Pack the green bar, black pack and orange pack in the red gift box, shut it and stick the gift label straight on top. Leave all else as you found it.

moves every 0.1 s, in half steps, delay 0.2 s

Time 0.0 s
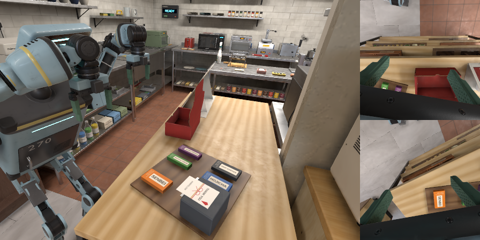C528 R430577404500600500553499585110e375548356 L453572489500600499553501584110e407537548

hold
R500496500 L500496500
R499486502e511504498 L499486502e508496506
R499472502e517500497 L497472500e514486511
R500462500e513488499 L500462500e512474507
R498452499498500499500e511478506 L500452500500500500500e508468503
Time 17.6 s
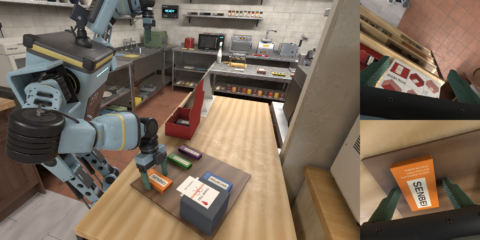C528 R484636386520597484560500580082e426557339 L454535573500600499496501600110e385501600

hold
hold
hold
hold
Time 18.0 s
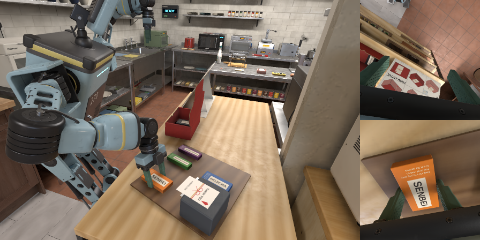C528 R484636386520597485560500580056e426557339 L454535573500600499496501600110e385501600

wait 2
R500454500
R500410503
R503404517500498500500
R504422535500496500500
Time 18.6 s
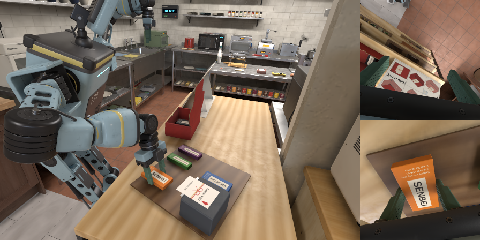C528 R484629386521597485560500580056e425556338 L454535573500600499496501600110e385501600

R511448566500492500500e547470524
R517470595500488500500e577464547
R520486611500488500500e593468563
R520492621500488500500e595474573
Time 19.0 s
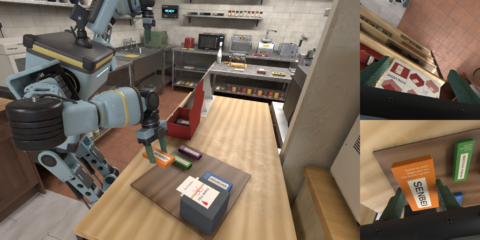C528 R486615397521597485556500583056e428550341 L454535573500600499496501600110e385501600

R519498623500486500500e593480583
R521494623501486498500e584482589
R523496624501486498500e578488597
R524500622500486500500e570492601
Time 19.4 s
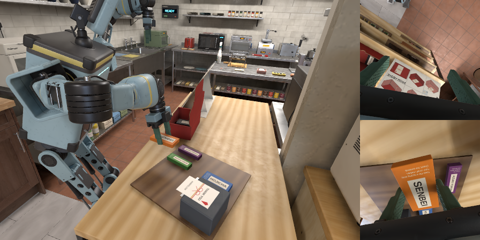C528 R489613424523596487548501588056e448544357 L454535573500600499496501600110e385501600

R530498621500488500500e560496604
R531502620502490501500e552504608
R534504619501490498500e542504608
R535506618501490498500
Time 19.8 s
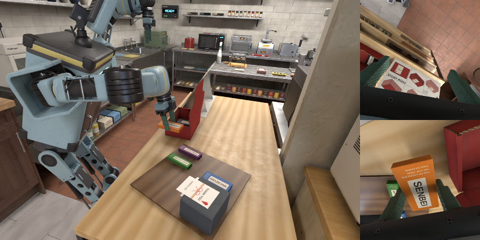C528 R494613451523597489539501592056e464542380 L454535573500600499496501600110e384501600

R535504621501490498500
R535506611501490498500
R523504567
R507500520
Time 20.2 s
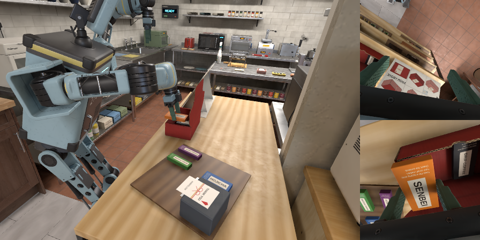C528 R501614478524597491532501595056e471544406 L454535573500600499496501600110e384501600

hold
hold
hold
hold
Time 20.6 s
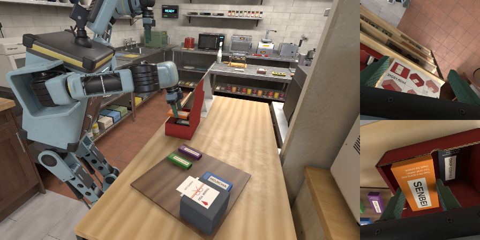C528 R503614483525597492531500595056e472546414 L454535573500600499496501600110e384501600

R503500500
hold
hold
hold
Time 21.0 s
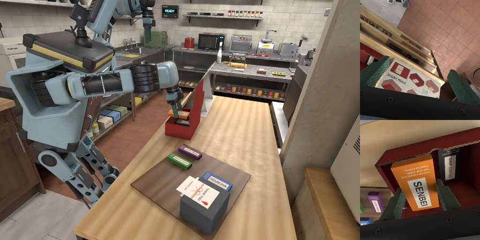C528 R503614483525596492531500595056e472546414 L454535573500600499496501600110e384501600

hold
R522510494500498500500
R539524487
R531550488
R514570495500500500500
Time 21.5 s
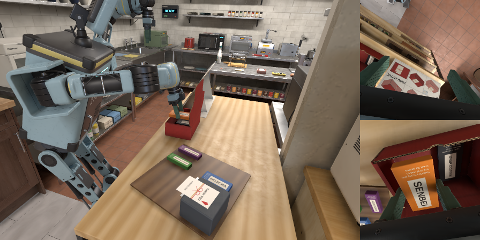C528 R506616482525597492530500595056e472547414 L454535573500600499496501600110e384501600

R503576500
R500568500
R501552498
R500538500500500500511
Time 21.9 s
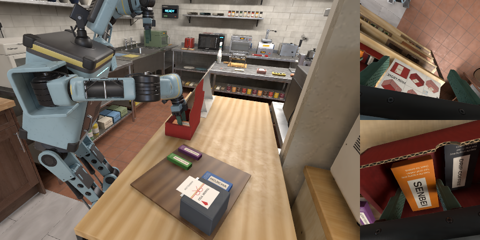C528 R509631481525597492530500595056e473555415 L454535573500600499496501600110e384501600

R500520500
hold
hold
hold
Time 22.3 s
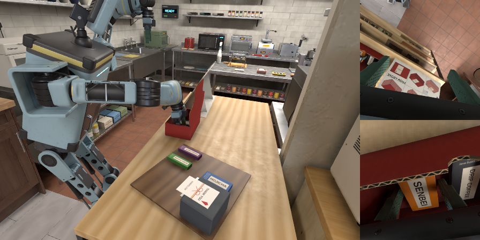C528 R509638481525597492530500595067e473560416 L454535573500600499496501600110e384501600

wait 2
R500454500
R500408500
R497394498e495434486
R493406490500500500492
R482432460500504500500
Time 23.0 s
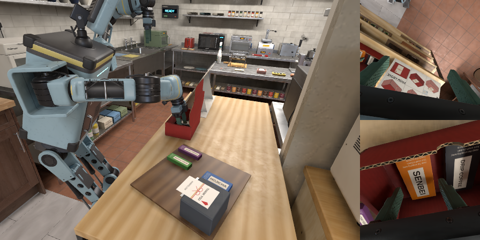C528 R510627481525596492530500595067e473554415 L454535573500600499496501600110e384501600

R470464423499508502500
R460488399499510502500
R457496389500512500500
R461502384502514501500
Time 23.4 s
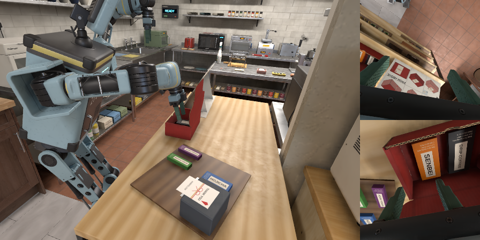C528 R506613472525597491533500595059e471544404 L454535573500600499496501600110e385501600

R471502381500516503500e457494396
R485500379499520502500e451492404
R497500379500522500500
R509498377500524500500
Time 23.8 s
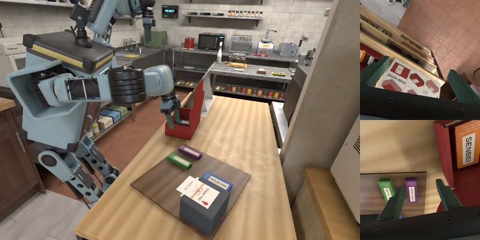C528 R498612447523597489542500591059e464543380 L454535573500600499496501600110e385501600

R513500385499524502500
R509500430499516502500
R504500478
hold
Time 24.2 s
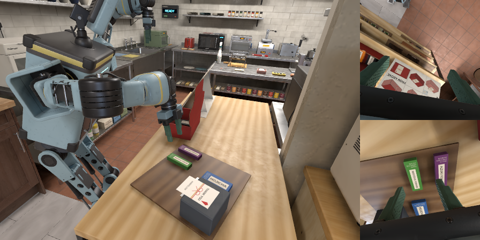C528 R500611421521597486557500582059e452544362 L454535573500600499496501600110e385501600

hold
hold
hold
R511542488
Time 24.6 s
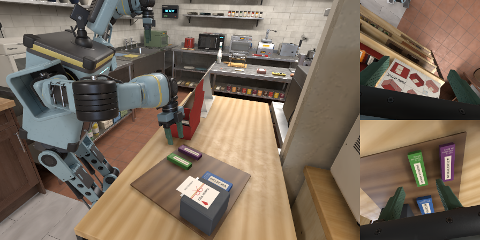C528 R501611418520597485559500580059e451545360 L454535573500600499496501600110e384501600

R521582481e509534502
R523592479e509536502
R516578485e508534503
R508566493e508530506
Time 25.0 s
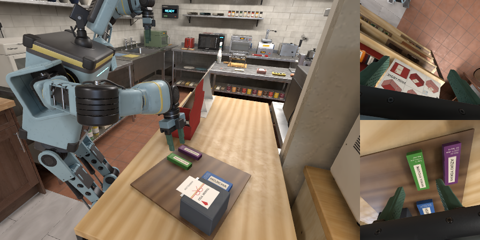C528 R503621416520597485559500580059e452548360 L454535573500600499496501600110e385501600

R501552498
R500530500
hold
hold
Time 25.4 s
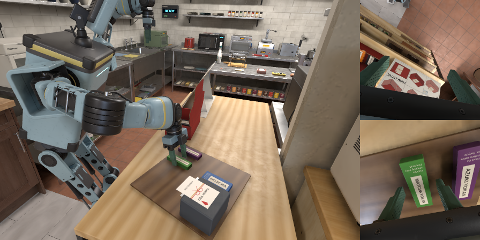C528 R505636414520597485559500581059e454555362 L454535573500600499496501600110e384501600

R500500500498500499464
hold
R500500500500500500500
hold
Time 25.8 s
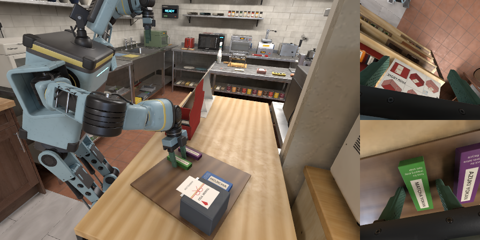C528 R505637414521597484559500580051e454555362 L454535573500600499496501600110e384501600

hold
hold
R500460500
R499420502
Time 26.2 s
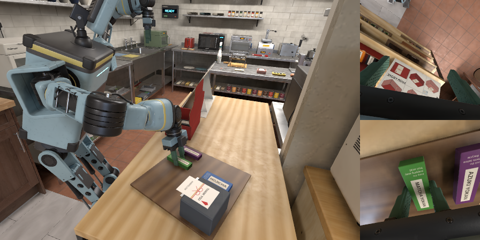C528 R505636414521597484559500581034e454555362 L454535573500600499496501600110e384501600

R496408509500498500500
R489420522500496500500
R480442545500490500500e507466515
R470462567500484500500e517468527
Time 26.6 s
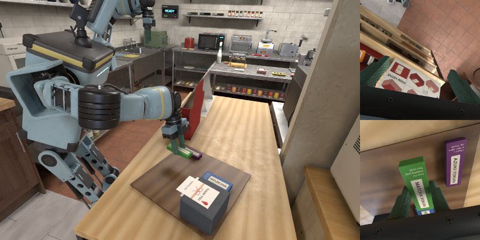C528 R504621415521597485558500581034e452550360 L454535573500600499496501600110e384501600

R464478586499482502500
R465488598500482500500
R476496604500482500500
R490500604500484500500
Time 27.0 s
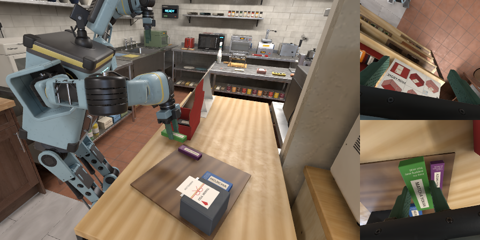C528 R497613431523596487548500587034e456544366 L454535573500600499496501600110e385501600

R504502605502486501500
R518502607502488501500e538496593
R525504608500490500500
R530504607501490498500
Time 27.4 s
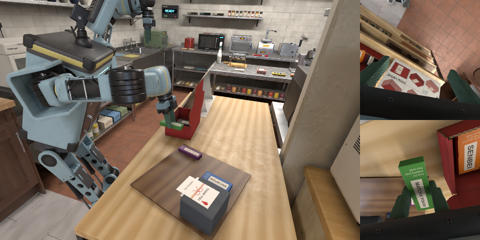C528 R495613454524597490538500592034e465543383 L454535573500600499496501600110e385501600

R532504608501492498500
R531502600501492498500
R518502560
R507500520
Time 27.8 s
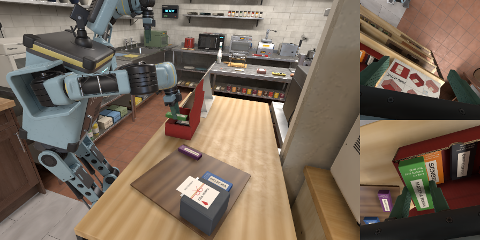C528 R501614478524597491532501595034e471545406 L454535573500600499496501600110e385501600

hold
hold
hold
hold
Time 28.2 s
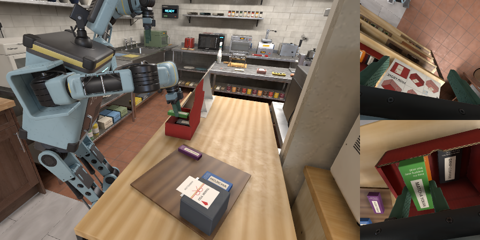C528 R503614483525597492530500595034e472546414 L454535573500600499496501600110e385501600

R522508491
R539518484
R532538487499500502500
R518556493
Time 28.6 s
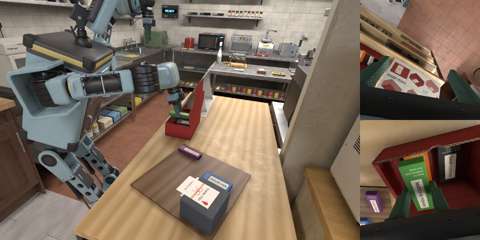C528 R506616482525597492530500595034e472547414 L454535573500600499496501600110e384501600

R507564498
R501556498
R500544500
R500534500500500500510
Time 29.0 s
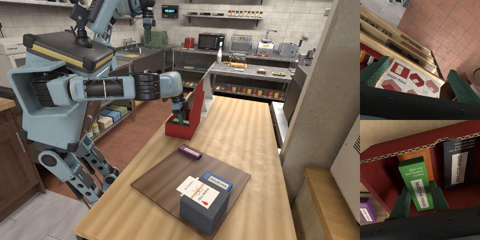C528 R509628481524597492530501595034e473553414 L454535573500600499496501600110e385501600

R500516500
hold
hold
hold
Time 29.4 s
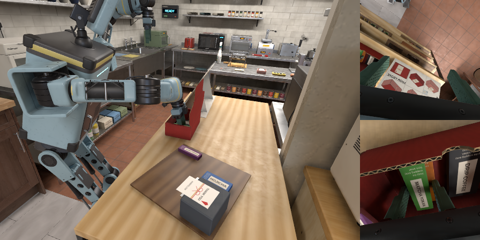C528 R509634481524597492530501595044e473558415 L454535573500600499496501600110e384501600

hold
hold
hold
R498500499
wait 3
R500478497
R502462491
R508472476
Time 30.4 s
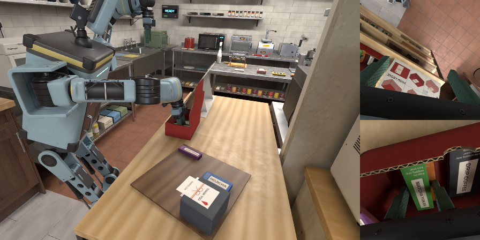C528 R509634481524597492530501595044e473558415 L454535573500600499496501600110e385501600

R510492463
R502502460
R494502464
R491500466e495488466
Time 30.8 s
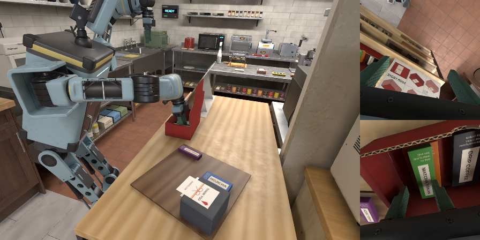C528 R511628476524597492530501595044e473554410 L454535573500600499496501600110e384501600

R488494469
R490468483
R493440500500500500500
R491428508
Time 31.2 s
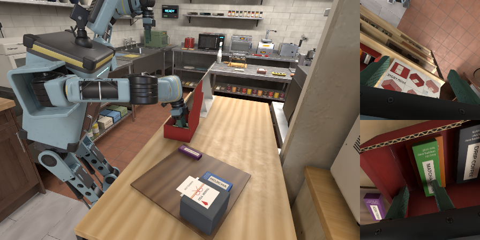C528 R509628468524597492530500595044e472552402 L454535573500600499496501600110e385501600

R491432508
R495458506
hold
hold
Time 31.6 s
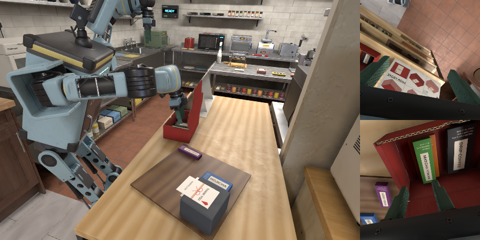C528 R507614469525597492530500595044e471545401 L454535573500600499496501600110e385501600

hold
hold
R500500500 B498504494
B493512484
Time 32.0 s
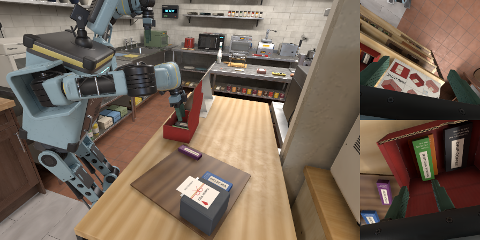C528 R507612469525597492530500595044e471544401 L454535573500600499496501600110e385501600

B489520473
B486526464
B484530458
B483531456
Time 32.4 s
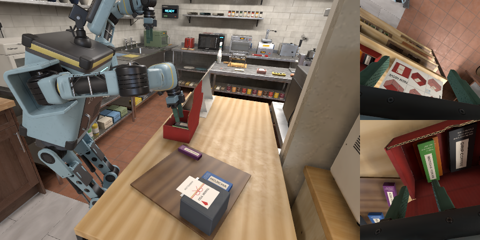C528 R503612467524597490536500593044e464544402 L456535574500600499502501600110e387501604

B483530457
B485527462
B488522470
B492515480
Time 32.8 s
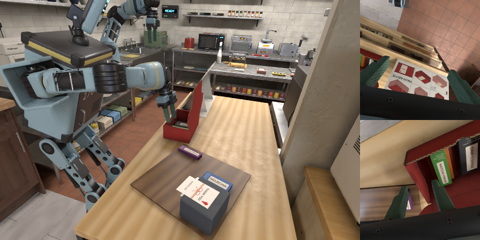C528 R493612464523597487548500588044e446544404 L461535576500600499515501599110e396501614

B496506491
hold
hold
hold
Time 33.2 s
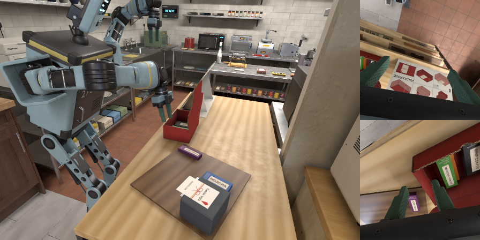C528 R489612464522597486552501585044e437544406 L463535578500600499520501598110e402501620

hold
hold
hold
hold
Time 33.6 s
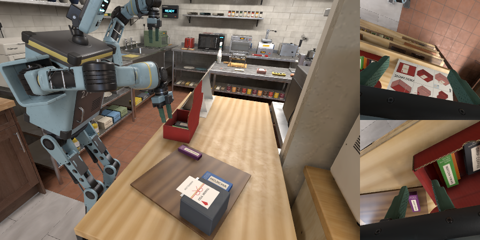C528 R489612463522597486552501585044e437544406 L463535577500600499520501598110e401501619

hold
L500500503
L500502510498502499500
L501502516497502498500
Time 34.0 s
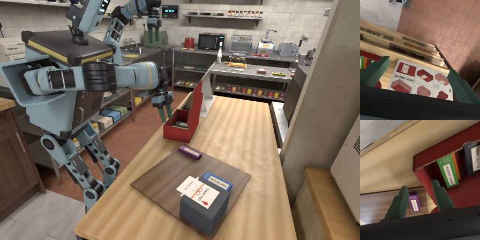C528 R489612463522597486552500585044e437544406 L463535577500600499520501598110e401501619

L500504520494502498500e488514516
L500504527492504497500e485518521
L499506532491506496500e484528528
L499512534489508494500e483534533
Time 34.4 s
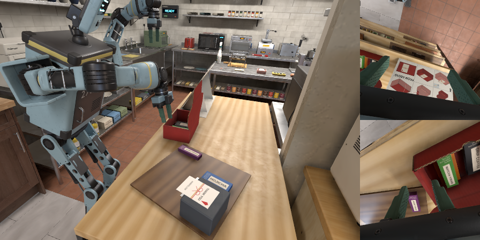C528 R489612463522597486552500585044e437544406 L463535581502600496522504597110e400503622

L502516538490510493500e483540533
L503518540489512492500e484546535
L502524538486514492500e488554536
L504528535486518492500e491558536
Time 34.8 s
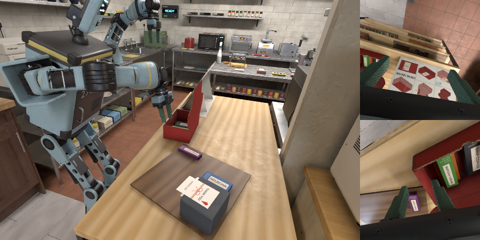C528 R489612463522597486552500585044e437544406 L463538589506599488529510595110e396511629

L507534530486520492500e498562533
L512536524486522489500e503566532
L515540516487526488500e509572529
L518542506487530488500e518574523
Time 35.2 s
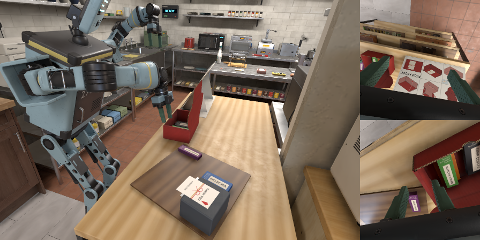C528 R489612463522597486552500585044e437544406 L464545596511596475543518588110e394524637

L522544494487534488500
L527542483486536485500e536572512
L531540471489536484500e544568505
L534538461492538484500e554564498
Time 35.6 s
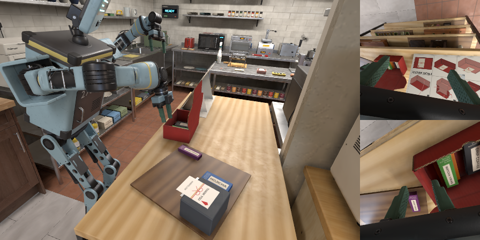C528 R489612463522597486552500585044e437544406 L468554596513592462565521573110e398540642

L538536451493536485500e563562489
L542530444495534486500e569552484
L543528435496530489500e572538476
L543524428499526492500e577528467
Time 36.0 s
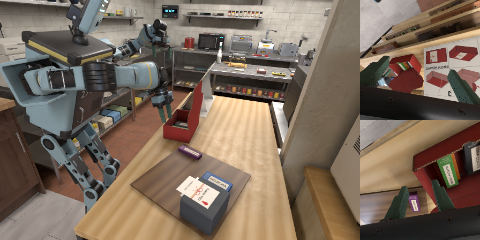C528 R489612463522597486552500585044e437544406 L476562587512587453585516550110e410555642

L544522423503522492500e577520463
L543518422506518495500e574504457
L539518424510512497500e572496453
L536512424512510497500e564488453
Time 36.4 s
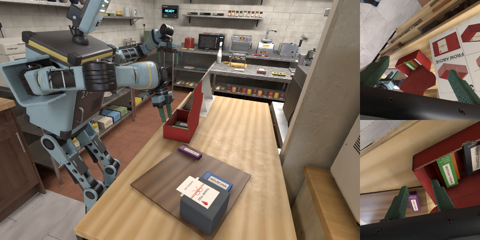C528 R489612463522597486552501585044e437544406 L486568571507587452594510533110e427562635

L532510429515508496500e561480451
L529506434516506495500e554474450
L523504438518506493500e548474451
L522498444518504493500e539462454
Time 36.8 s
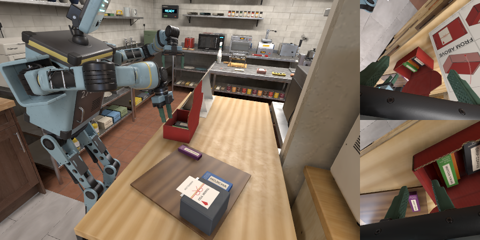C528 R489612463522597486552501585044e437544406 L494570554506592461596505526110e442559625

L520500450519504491500e533460455
L518494456517502490500e528464459
L516498462517502490500e524466461
L514494468517502490500e519466464
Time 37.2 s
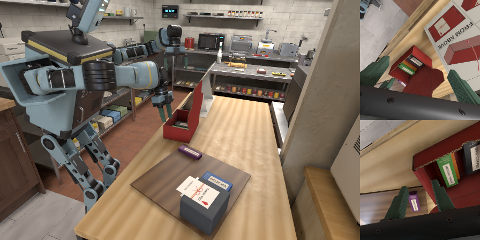C528 R489612463522597486552500585044e437544406 L499570542510596474597496523110e452552614

L510490473514500491500e513472472
L508496479510500493500e511478476
L508496486510500493500e507480480
L507492490508500493500e502480487
